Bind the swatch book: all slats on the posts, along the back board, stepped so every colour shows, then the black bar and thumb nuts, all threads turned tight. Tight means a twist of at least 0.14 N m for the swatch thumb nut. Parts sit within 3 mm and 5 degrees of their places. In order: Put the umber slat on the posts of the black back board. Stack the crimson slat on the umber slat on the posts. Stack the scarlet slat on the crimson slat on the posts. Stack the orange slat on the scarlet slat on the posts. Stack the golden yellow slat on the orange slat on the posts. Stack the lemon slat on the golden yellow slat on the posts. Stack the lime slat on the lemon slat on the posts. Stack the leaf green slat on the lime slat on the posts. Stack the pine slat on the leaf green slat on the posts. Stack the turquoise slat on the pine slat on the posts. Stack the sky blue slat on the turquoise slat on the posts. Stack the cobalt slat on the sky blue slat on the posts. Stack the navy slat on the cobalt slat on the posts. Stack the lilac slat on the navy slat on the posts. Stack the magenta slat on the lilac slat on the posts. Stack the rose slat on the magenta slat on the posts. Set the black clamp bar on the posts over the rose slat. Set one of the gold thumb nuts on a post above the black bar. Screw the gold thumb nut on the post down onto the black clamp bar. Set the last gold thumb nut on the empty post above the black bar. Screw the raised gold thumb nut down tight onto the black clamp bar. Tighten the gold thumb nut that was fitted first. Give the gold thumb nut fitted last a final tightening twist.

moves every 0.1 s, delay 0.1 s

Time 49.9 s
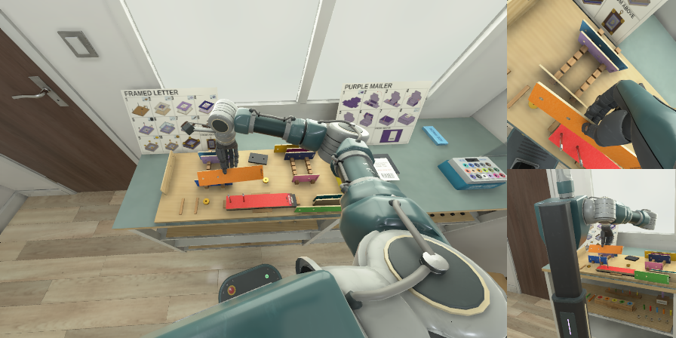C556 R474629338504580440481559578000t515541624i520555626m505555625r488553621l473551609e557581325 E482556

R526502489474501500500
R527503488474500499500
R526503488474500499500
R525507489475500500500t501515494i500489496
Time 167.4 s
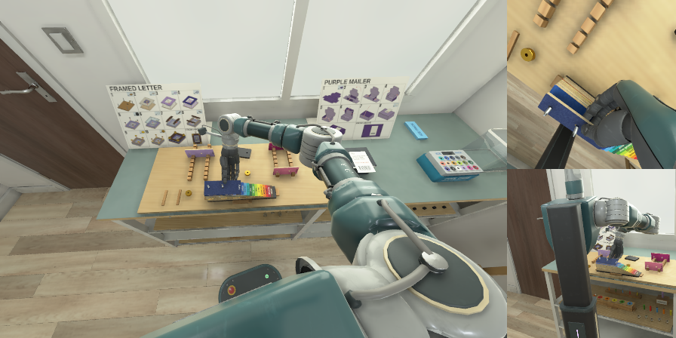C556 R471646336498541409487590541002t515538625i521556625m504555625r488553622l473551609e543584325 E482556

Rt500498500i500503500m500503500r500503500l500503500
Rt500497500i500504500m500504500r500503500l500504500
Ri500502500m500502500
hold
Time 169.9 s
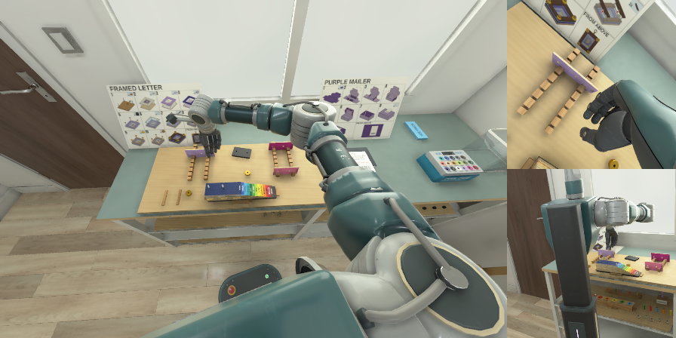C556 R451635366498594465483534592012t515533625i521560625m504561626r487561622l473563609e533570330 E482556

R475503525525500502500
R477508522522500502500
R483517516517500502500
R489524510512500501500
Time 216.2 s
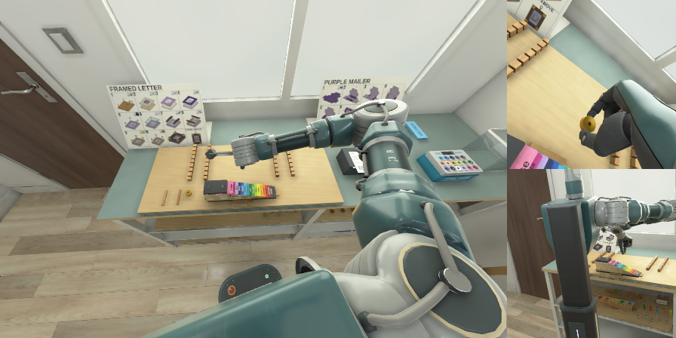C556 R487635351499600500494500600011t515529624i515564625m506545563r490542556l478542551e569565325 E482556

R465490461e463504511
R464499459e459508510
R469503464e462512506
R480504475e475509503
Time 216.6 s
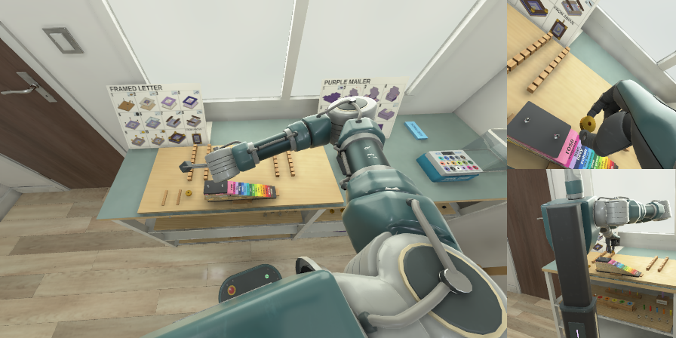C556 R473632335499600500494500600011t515529624i515564625m506545562r490542556l478542551e556566329 E482556

R491502488
hold
hold
hold
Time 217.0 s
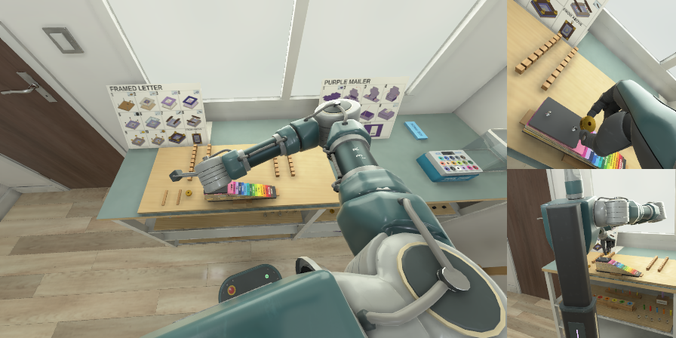C556 R470633331499600500494500600011t515529624i515564625m506545562r490542556l478542551e549569330 E482556

R498503498
R497507497
R497509497
R498509497
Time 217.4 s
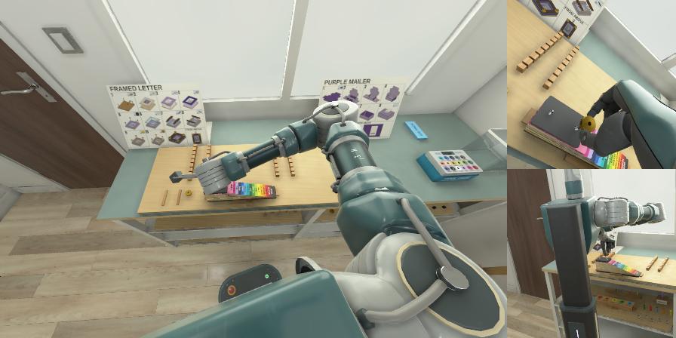C556 R469635330499600499494501600011t515529624i515564625m506545562r490542556l478542551e548570330 E482556

R499508498
R499507498
R499506499t500511497r500501499
R499505499
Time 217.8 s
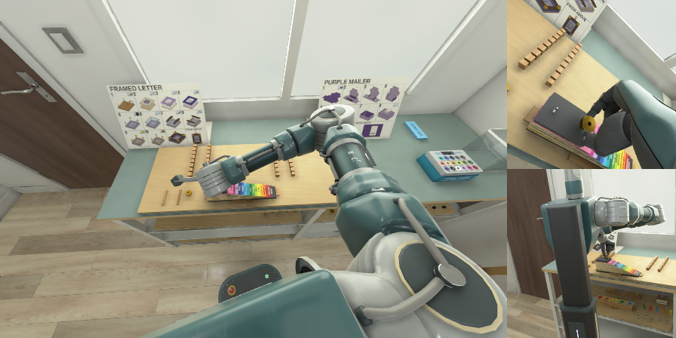C556 R469638330499600499494501600011t515529624i515564625m506545562r490542556l478542551e548572329 E482556

R500504499501501500500
R500504499
hold
hold
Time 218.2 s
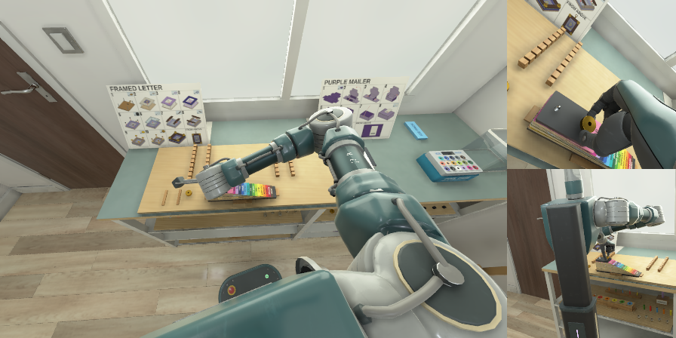C556 R469640330499600500495500600011t515529624i515564625m506545562r490543556l478542551e547573329 E482556

Rt501511497m500500501r500500501
Rt500500499i500500499m500500502l500500501
Rt499495500i500505500r500499502l500499502
Rt496496500i504504500m500500503r500499502
Rt490500500i510501500r500499502l501499502
Rt486505500i513495500m500500502r500500502
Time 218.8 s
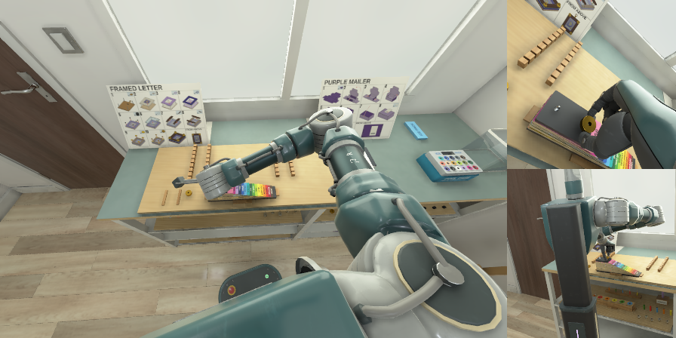C556 R469640330499600500495500600016t513525624i516568625m506545565r490542558l478541553e547573329 E482556

Rt488508500i512493500l501500502
Rt495508500i505492500m500500501r500500501
Rt503510500i498491499m500500501r500500501l500500501
Rt509512499i493488497m500500501
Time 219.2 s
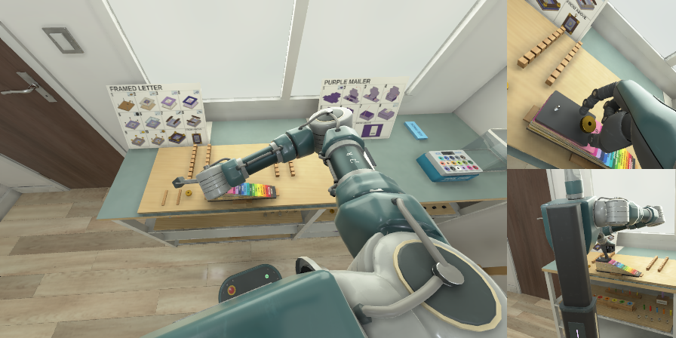C556 R469640330499600500495500600006t499532624i531561625m506545567r490542560l478541555e547573329 E482556

Rt511508499m500500501
R499500499t511507499
Rt511507499i495492497r500500501
Rt511508498i494492496m500500501l500500501
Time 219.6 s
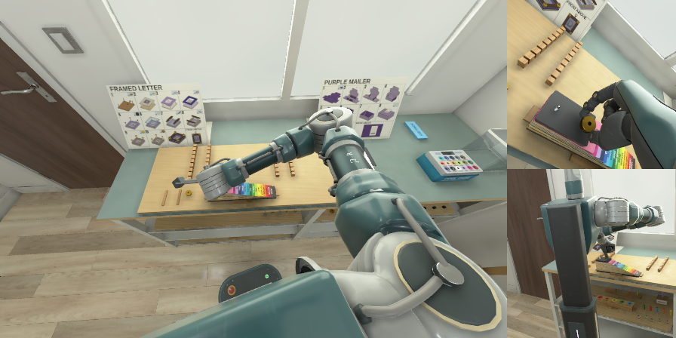C556 R469640330499600500495500600003t502534624i528558625m506545568r490542561l478541555e547573329 E482556

Rt512509498i494492496
Rt512510497i494491496
Rt512511496i494490496
Rt511512496i495490496
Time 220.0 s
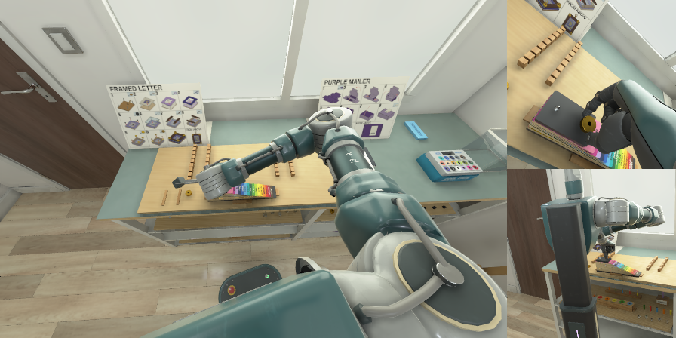C556 R469640330499600500495500600008t506530624i523561625m506545569r490542562l478541556e547573329 E482556

Rt510513496i497489496l501500500
Rt504500500i497501500
Rt502498500i498503500
Rt501496500i499505500
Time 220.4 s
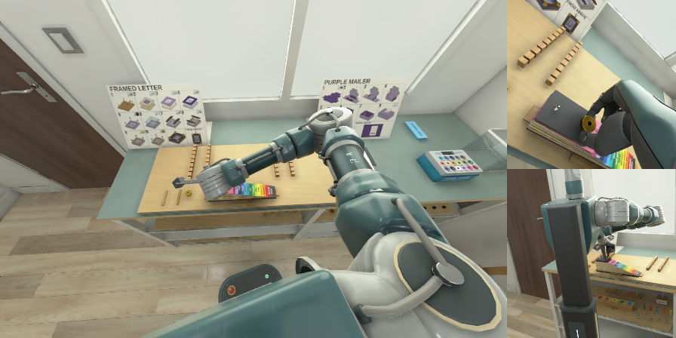C556 R469641330499600500495500600011t514528624i516564625m506545569r490542562l478541556e547574329 E482556

Rt499497500i502503500
Rt493499500i507501500
Rt487504500i512497500
Rt486507500i513493500
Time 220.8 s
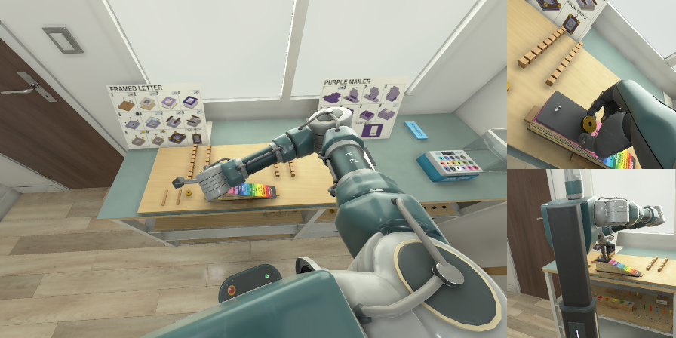C556 R469640330499600500495500600017t512524624i518568625m506545569r490542562l478541556e547574329 E482556

Rt491508499i508492499
Rt500509499i501491499
Rt508511499i495489498
Rt510512499i493488497
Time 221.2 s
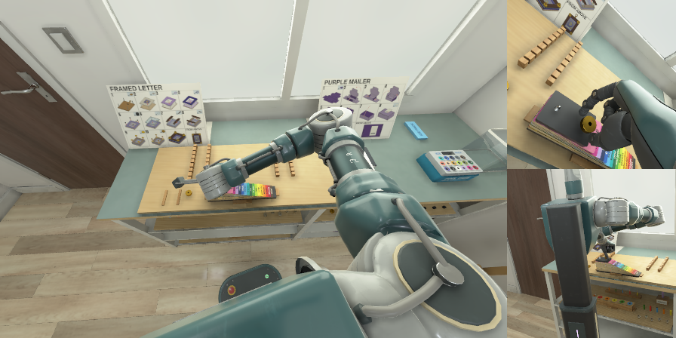C556 R469640330499600500495500600004t499533624i530559625m506545569r490542562l478541556e547574329 E482556

Rt511508499i494492497
Rt511508499
Rt511508498i495492496
Rt512508498i495492496
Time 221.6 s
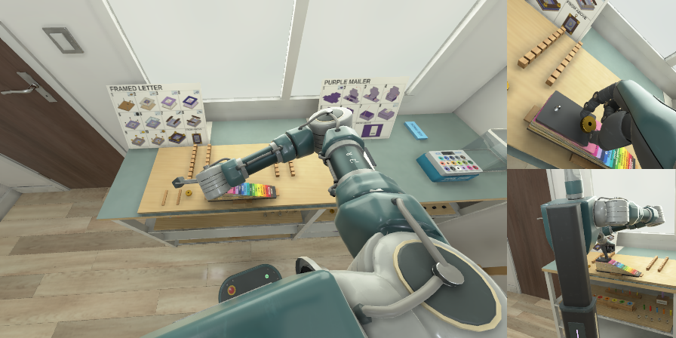C556 R469640330499600500495500600003t502533624i527559625m506545569r490542562l478541556e547574329 E482556

Rt512509497i494492496
Rt512510497i494491496
Rt512512496i495490496
Rt510513496i496489496
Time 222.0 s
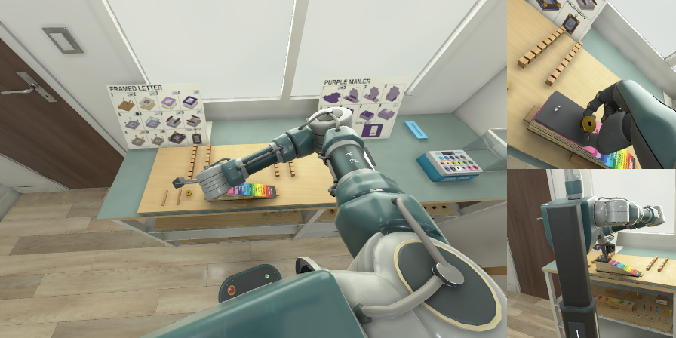C556 R469641330499600500495500600009t508529624i521562625m506545569r490542562l478541556e547574329 E482556

Rt509513496
Rt503499500i498502500
Rt500496500i499505500
Ri500505500
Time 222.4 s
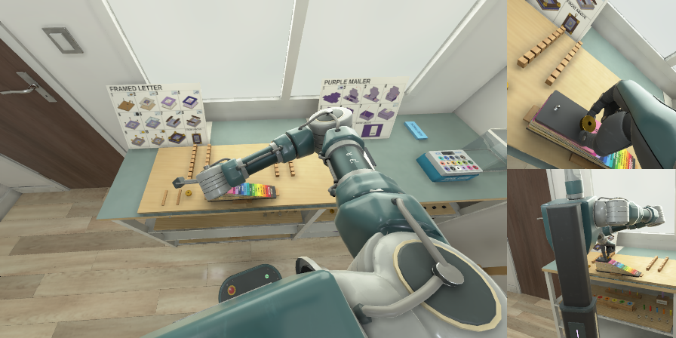C556 R469641330499600500495500600012t515528624i515564625m506545569r490542562l478541556e547574329 E482556

Rt495498500i505502500
Rt489502500i511498500
Rt486506500i514494500
Rt488508500i511493500
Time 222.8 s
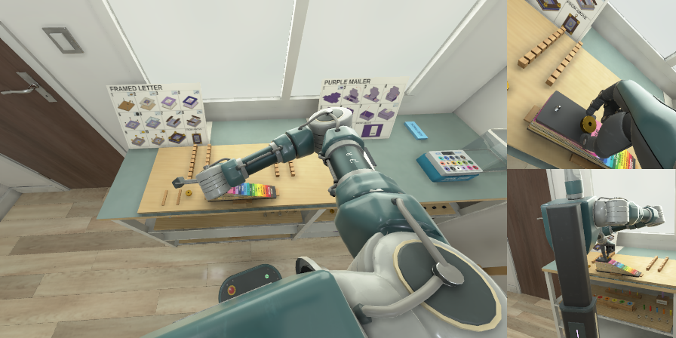C556 R469640330499600500495500600016t509525624i521567625m506545569r490542562l478541556e547574329 E482556

Rt496509499i503492499
Rt505511499i496490498
Rt510512498i493488496
Rt512507500i495491498
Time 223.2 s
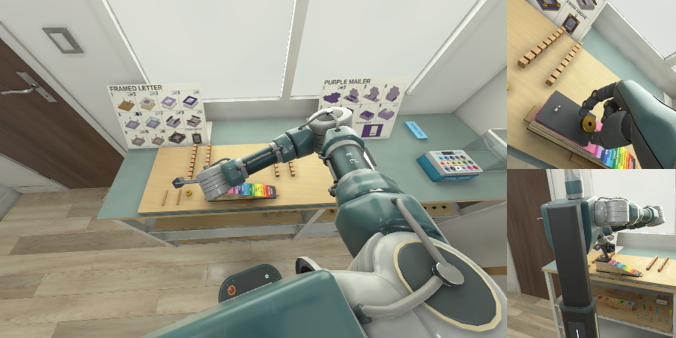C556 R469640330499600500495500600002t499535624i529558624m506545569r490542562l478541556e547574329 E482556

Rt511507499i495492497
Rt511507499i494492497
Rt512508498i494492496
Rt512509497i494492496
